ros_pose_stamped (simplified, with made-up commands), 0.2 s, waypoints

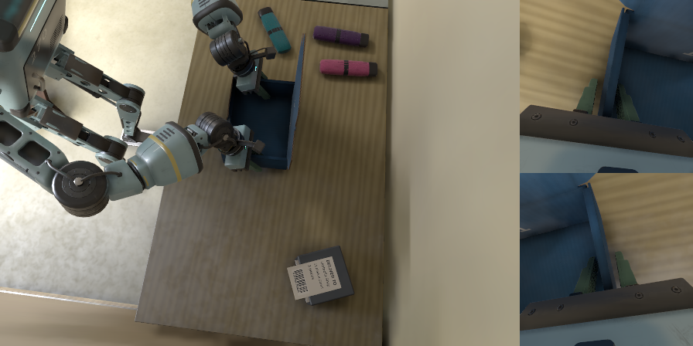R 679 -160 25, 50 3 -87, 8 -100 1, 30. L 655 73 24, 49 5 -87, 8 -100 -1, 30. Base. Camera 757 -500 986, -7 31 -95, 98 21 0
right_pose: {position: {x: 0.6791, y: -0.1595, z: 0.0253}, orientation: {x: -0.965, y: -0.042, z: -0.258, w: 0.004}}
right_gripper: {position: 0.0299}
left_pose: {position: {x: 0.6550, y: 0.0725, z: 0.0243}, orientation: {x: -0.966, y: -0.040, z: -0.254, w: 0.015}}
left_gripper: {position: 0.0299}
base: {forward: 0.0000, left: 0.0000, turn_left: 0.000}

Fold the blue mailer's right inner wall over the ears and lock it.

right_pose: {position: {x: 0.6578, y: -0.1609, z: 0.0633}, orientation: {x: -0.965, y: -0.040, z: -0.260, w: 0.004}}
left_pose: {position: {x: 0.6338, y: 0.0712, z: 0.0613}, orientation: {x: -0.965, y: -0.038, z: -0.259, w: 0.013}}
base: {forward: 0.0001, left: 0.0001, turn_left: 0.000}
